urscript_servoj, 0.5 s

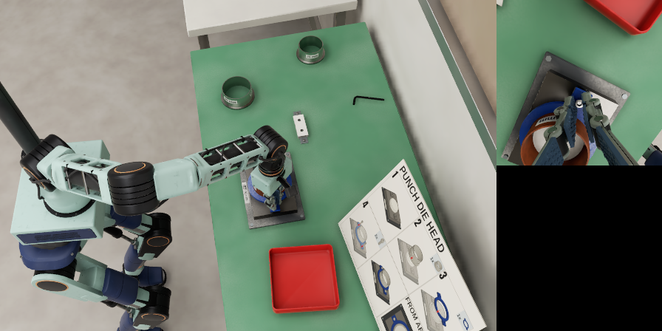R joints 42 60 62 94 -58 64 -101, 563 -23 66, 0 0 -100, -68 -74 0, 11. Torso joints 340. Base. Camera 561 -768 1446, -4 53 -85, 100 -5 -8
servoj([0.7375, 1.0396, 1.0850, 1.6459, -1.0180, 1.1169, -1.7557])
rq_move(235)
set_torso([0.340])
set_base([0.000, 0.000, 0.0000])

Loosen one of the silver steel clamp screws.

servoj([0.7184, 1.0003, 1.0337, 1.6476, -0.9568, 1.0807, -1.4750])
rq_move(208)
set_torso([0.339])
set_base([0.000, 0.000, -0.0001])
